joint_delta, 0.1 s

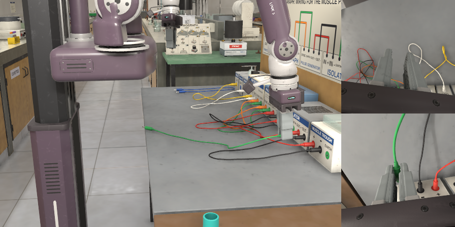R joints 4 44 27 91 4 12 -7, 471 -212 888, 10 1 -99, 1 100 1, 11. L joints 60 21 20 105 6 45 -90, 240 470 1048, -1 -18 -98, 42 89 -17, 23. Torso joints 799. Base. Camera 92 -1133 1217, 9 96 -28, 100 -9 -1

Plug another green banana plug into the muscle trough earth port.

R499510496489498505503489 B500500500
